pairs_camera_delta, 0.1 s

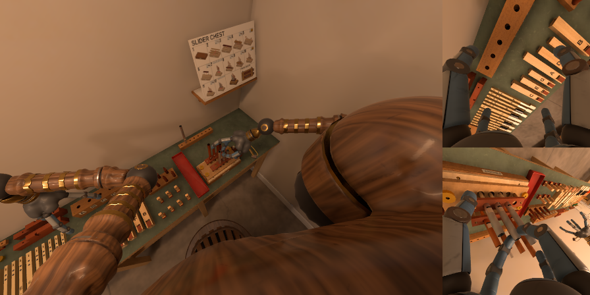R 17 24 868, -71 44 54, -69 -33 -64, 180, tips 0 -115 178, 16 -1 179, 0 85 179, -16 -1 179. L -704 280 696, 0 56 83, 91 -35 24, 195, tips 0 110 179, 110 0 179, 0 -110 179, -110 0 179. Base. Head -25 56. Camera 1715, 0 -55 -83

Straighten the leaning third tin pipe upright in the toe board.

R: position x=+0 y=+1 z=+0 grip=+1 thumb thumb_x=+0 thumb_y=-1 thumb_z=+1 index index_x=-9 index_y=-1 index_z=-5 middle middle_x=+0 middle_y=+0 middle_z=+0 ring ring_x=+10 ring_y=+0 ring_z=-5 | L: position x=+0 y=+0 z=+0 | base forward=+0 left=+0 turn_left=+0.0 | head pan=+0.1 tilt=+0.0
